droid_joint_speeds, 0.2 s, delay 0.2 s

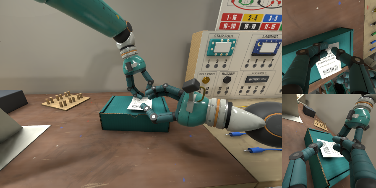R joints 23 36 -31 113 67 -20 31, 476 -23 950, 58 81 -9, 72 -45 53, 24, tips 0 -24 146, 12 16 147, -12 17 147. L joints 102 18 -109 34 -37 71 -85, 582 -9 925, -11 -32 -94, -32 -88 34, 7, tips 0 14 145, 12 -10 146, -12 -11 146. Torso joints 486. Base. Head 0 22. Camera 200 0 1080, 93 0 -37, 0 -100 0

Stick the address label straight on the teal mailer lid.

[-0.18, 0.39, 0.19, 0.33, 0.27, 0.03, 0.03, 0.85, 0.000, 0.000, 0.000, 0.000, 0.000, 0.000, 0.000, 0.000, 0.000, 0.00, 0.00, 0.00, -0.01, 0.00, 0.00, 0.00, 0.82, 0.000, 0.000, 0.000, 0.000, -0.005, 0.000, 0.000, -0.006, 0.001, 0.000, 0.000, 0.000, 0.00, 0.00, 0.00]
